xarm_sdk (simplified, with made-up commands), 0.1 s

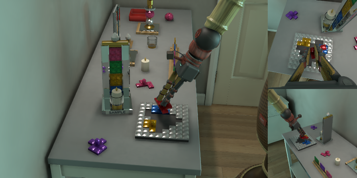R 637 40 102, 48 -3 -87, -6 -100 1, 15. Base. Camera 917 1154 871, -12 -84 -54, -99 15 0
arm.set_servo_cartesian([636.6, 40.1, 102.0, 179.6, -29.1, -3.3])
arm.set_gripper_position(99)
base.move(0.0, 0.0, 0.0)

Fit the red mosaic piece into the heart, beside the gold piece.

arm.set_servo_cartesian([647.8, 65.1, 101.0, 179.5, -29.5, -13.2])
arm.set_gripper_position(0)
